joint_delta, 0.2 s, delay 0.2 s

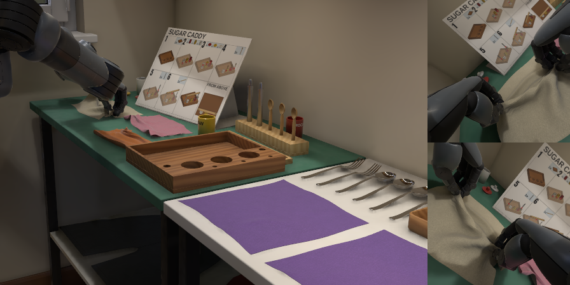R joints 58 8 -66 74 20 -83 83, 616 107 817, -1 0 -100, 99 -16 -1, 0, tips 19 44 121, 25 58 123, 6 51 125, -13 50 121. L joints 58 66 -69 88 77 -39 10, 682 264 840, 0 0 -100, -89 46 0, 0, tips 19 -50 118, 25 -61 126, 6 -54 124, -13 -51 121. Torso joints 601. Base. Camera -591 -1310 1264, 74 61 -29, 64 -77 2

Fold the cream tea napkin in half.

R501507507513500495498500t503529484i499484493m500485493r500501500 L505502503503502493502500t502479488i498526489m500509495r500500500 B500500500
